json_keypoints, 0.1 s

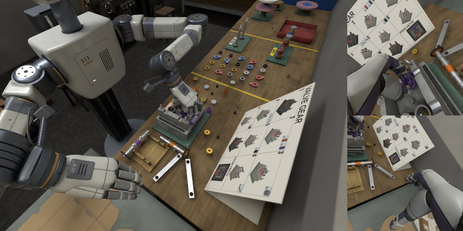R 562 -285 252, 0 0 -100, 76 65 0, 96, tips 15 -12 123, 21 106 124, 4 106 125, -13 107 122, -28 104 102. L 530 63 113, 0 0 -100, -100 0 0, 13, tips 15 -33 124, 24 -61 125, 6 -61 125, -10 -41 60, -22 -40 54. Camera 765 -271 657, -40 44 -80, 80 60 -6
{"right": {"points": [562.3, -284.6, 371.8, 518.1, -322.2, 251.8, 606.4, -247.0, 251.7], "thumb": [15.0, -12.1, 123.0], "index": [21.1, 105.7, 124.2], "middle": [4.0, 106.4, 125.3], "ring": [-12.5, 106.7, 121.6], "little": [-28.1, 104.4, 102.2]}, "left": {"points": [529.9, 63.3, 233.4, 513.7, 63.3, 113.4, 546.8, 63.3, 113.5], "thumb": [14.6, -33.1, 124.1], "index": [24.1, -61.5, 125.2], "middle": [6.0, -61.0, 125.3], "ring": [-9.8, -41.5, 59.6], "little": [-21.6, -40.1, 54.2]}}

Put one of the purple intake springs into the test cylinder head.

{"right": {"points": [562.8, -284.7, 371.6, 518.5, -322.3, 251.7, 606.8, -247.1, 251.6], "thumb": [14.9, -12.0, 123.1], "index": [21.1, 105.6, 124.3], "ring": [-12.6, 106.7, 121.6], "little": [-28.1, 104.3, 102.2]}, "left": {"points": [530.2, 63.4, 232.4, 520.1, 63.4, 112.4, 540.1, 63.4, 112.4], "thumb": [14.6, -35.1, 124.1], "middle": [6.0, -60.0, 125.8], "ring": [-9.8, -41.6, 59.4], "little": [-21.1, -40.3, 55.0]}}
